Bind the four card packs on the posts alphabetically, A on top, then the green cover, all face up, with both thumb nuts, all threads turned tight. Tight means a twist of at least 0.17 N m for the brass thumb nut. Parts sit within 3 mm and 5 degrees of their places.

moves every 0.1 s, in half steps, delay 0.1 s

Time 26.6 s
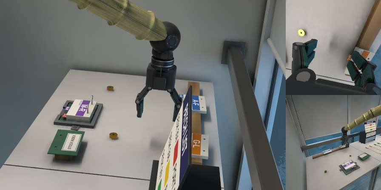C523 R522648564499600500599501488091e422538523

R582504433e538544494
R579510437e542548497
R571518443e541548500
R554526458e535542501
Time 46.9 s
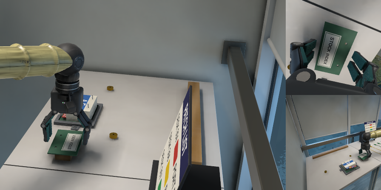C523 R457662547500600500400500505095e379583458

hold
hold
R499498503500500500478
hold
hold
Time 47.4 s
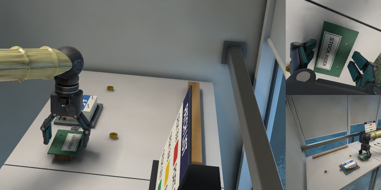C523 R456664547500600500400500505094e379583458

R500500500
hold
hold
R500476500
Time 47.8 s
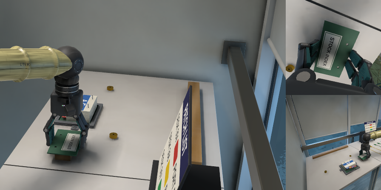C523 R456664547500600500400500505079e379583458

R501452502500502500500e491492500
R501438513500518500500e497478506
R500438525500538500500e504462516
R502458536499552498500e514452524
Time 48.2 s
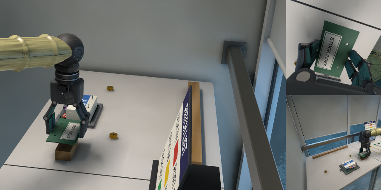C523 R457653549500600500401500514079e378581458

R502480540499560498500e523456528
R503494542500564500500e526456529
R502500540502564499500
R500500541502564499500
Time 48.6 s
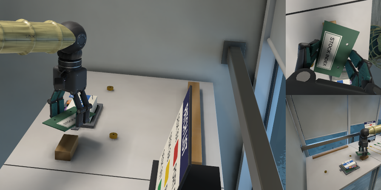C523 R457649557500600499418500557079e383571464

R500498541502564499500
R501498543500564500500e523456537
R501500543500564500500e524458539
R502500540502564499500e523458540
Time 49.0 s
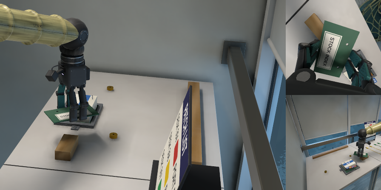C523 R457649566500600499454500589079e388560472

R502498540502564499500e519456542
R502498540499564498500e519454545
R502500540499566498500e518454547
R500498541502564499500e516454548
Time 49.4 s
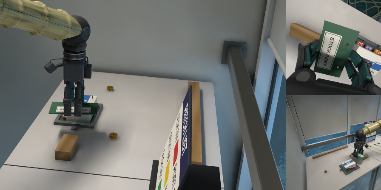C523 R458650575500600499502501600079e393550482

R500498541502564499500e515454551
R502498540500564500500e514454557
R502500540500564500500e513454559
R501498543502564499500e511454560
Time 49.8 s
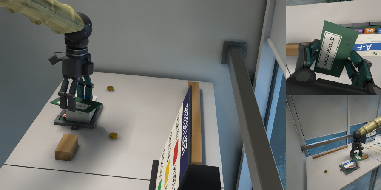C523 R458650584500600499549501587079e396540494

R501498543501564497500e508454562
R502500540501566497500e506454568
R502500540500564500500e506456570
R501500543500564500500e506456575
